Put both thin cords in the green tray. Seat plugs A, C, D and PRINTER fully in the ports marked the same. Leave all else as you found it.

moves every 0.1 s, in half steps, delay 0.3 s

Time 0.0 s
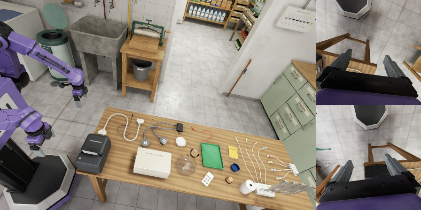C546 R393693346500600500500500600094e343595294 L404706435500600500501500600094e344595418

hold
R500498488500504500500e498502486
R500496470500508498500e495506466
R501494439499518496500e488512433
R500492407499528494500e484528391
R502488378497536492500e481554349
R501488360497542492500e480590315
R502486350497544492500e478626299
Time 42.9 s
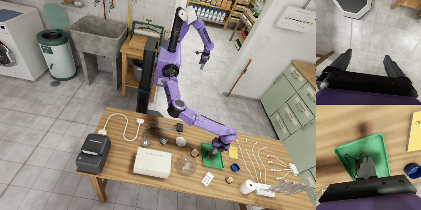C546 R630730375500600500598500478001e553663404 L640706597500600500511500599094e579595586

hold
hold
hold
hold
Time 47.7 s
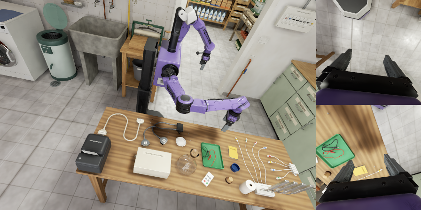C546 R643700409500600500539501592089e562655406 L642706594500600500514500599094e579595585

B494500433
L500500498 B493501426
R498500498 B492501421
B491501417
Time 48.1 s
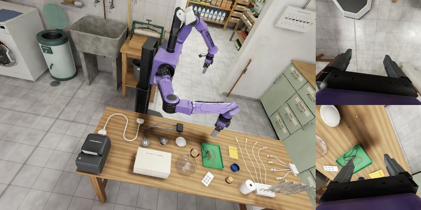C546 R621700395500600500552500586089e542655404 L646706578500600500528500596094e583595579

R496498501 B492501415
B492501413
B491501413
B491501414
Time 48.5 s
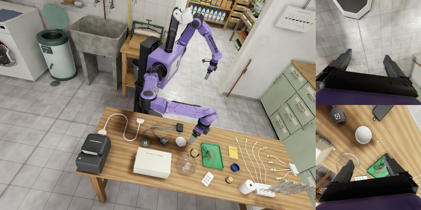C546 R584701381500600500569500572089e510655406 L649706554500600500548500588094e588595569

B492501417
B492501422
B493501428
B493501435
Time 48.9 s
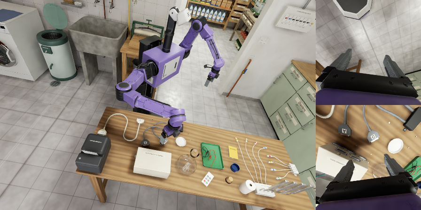C546 R541700374500600500584500554089e475655417 L646706527500600500568500574094e590595556

R502500502 B495500442
B495500452
R504500499 B497500462
L502500502 B497500472
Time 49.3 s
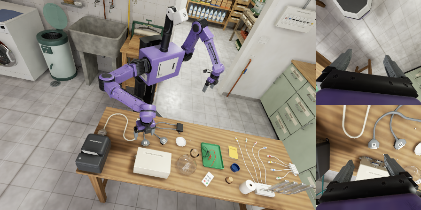C546 R506700377500600500593500536089e449655433 L638706506500600500581500559094e589595545

B498500482
R506500499 L503500504
hold
hold
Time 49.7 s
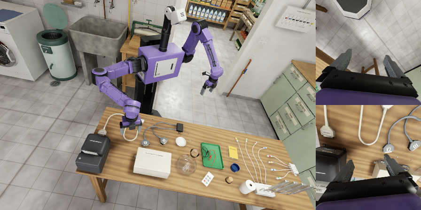C546 R489700381500600500596500526089e436655444 L633706496500600500586500550094e588595540

R502500500
hold
hold
R510510502496500499490
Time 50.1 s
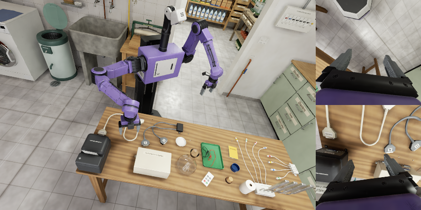C546 R488700381500600500597500526089e434655445 L633706496500600500587500550094e588595539

R527524504490500498500
R550544507483502494500
R566560510475502494500
R583574512469502493500
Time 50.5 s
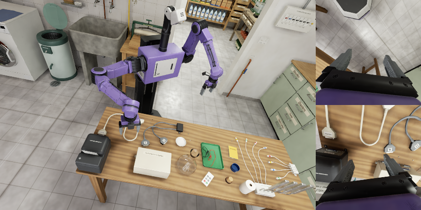C546 R489701382500600499597500526078e434655445 L633706496500600500587500550094e588595539

R593584514464502491500
R595584514464502489500
R591580515468502489500
R575564513472502490500
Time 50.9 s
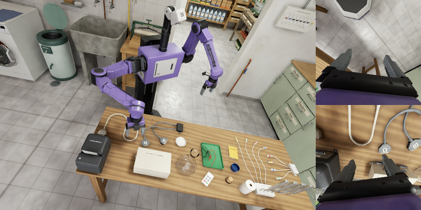C546 R498710383502599487597501525079e434657445 L633706496500600500587500550094e588595539

R558548510478500491500
R535530507
hold
hold
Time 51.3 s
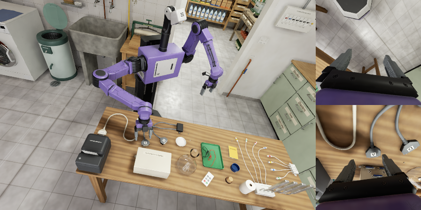C546 R511721384506596471597501523079e436658443 L633706496500600500587500550094e588595539

hold
hold
hold
R501516492500504500490
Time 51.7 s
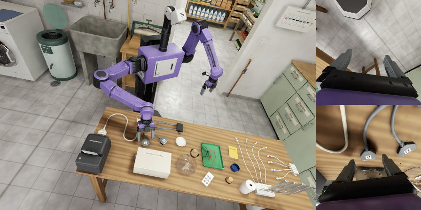C546 R514724385508594467597500523079e437659442 L633706496500600500587500550094e588595539

R502530486500508500500
R504544485
R502546488498506500500e513512490
R503540493e509514493
R500528498
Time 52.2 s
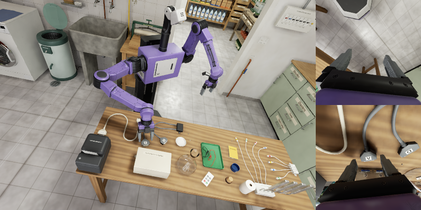C546 R515727384508594467598500522069e438659442 L633706496500600500587500550094e588595539

R500516500
R500508500500500500500
hold
R500500500500500500460
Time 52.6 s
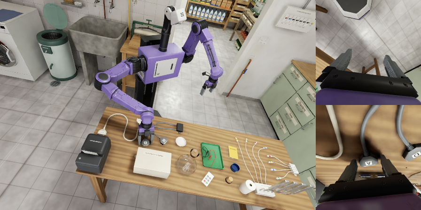C546 R515732383507594466598500520069e440661440 L633706496500600500587500550094e588595539

R500500500500500500460
R500500500500500500460
R500500500500500500490
R500500500500500500490
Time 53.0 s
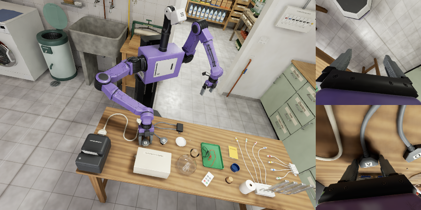C546 R515733383507594466598500520054e440661440 L633706496500600500587500550094e588595539

R500498500500500500490
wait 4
R500484502
R506470499500502500500
R525462494500508500500
R549464489500514500500
R576474483500522500500
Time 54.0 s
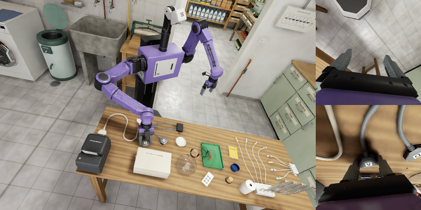C546 R515733383507594466598500520053e440661440 L633706496500600500587500550094e588595539

R598486477500526500500
R609494474500530500500e620488450
R613496473500532500500
R607500474500532500500
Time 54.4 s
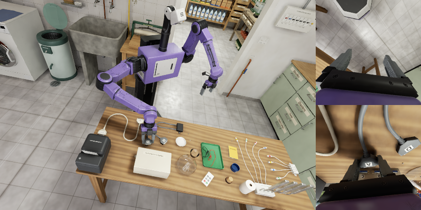C546 R520728381505594466599500514053e444659438 L633706496500600500587500550094e588595539

R597500475498528498500
R575506475498522498500
R551510476498516498500
R528510482
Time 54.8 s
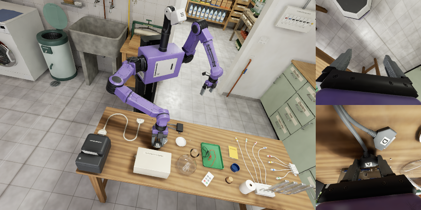C546 R536727377499594466600501499053e463657430 L633706496500600500587500550094e588595539

hold
hold
hold
hold
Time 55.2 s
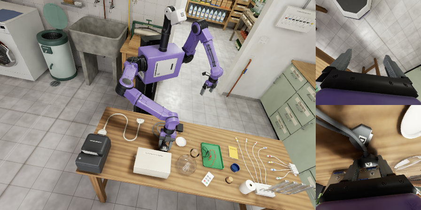C546 R546728374496594466599501489053e475657428 L633706496500600500587500550094e588595539

R499498494
R496500484
R495500479
R496504474
R498506476
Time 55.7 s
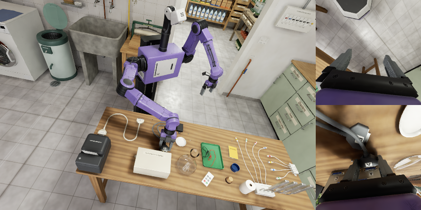C546 R546728373496594466599500489053e476657428 L633706496500600500587500550094e588595539

R499508478
R499508482
R498506484
R498502486
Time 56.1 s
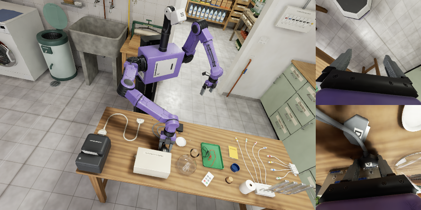C546 R545729369496594466599500489053e477657428 L633706496500600500587500550094e588595539

R498500486
R500500484e506510499
R497498482496502501500
R496500476
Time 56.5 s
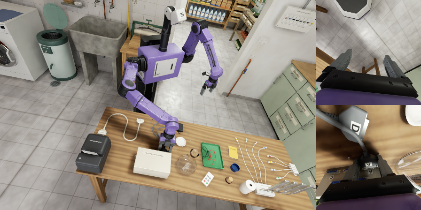C546 R545730367496594466599500489053e478658428 L633706496500600500587500550094e588595539

R496500472
R495500468492500501500
R495500466
R495500466
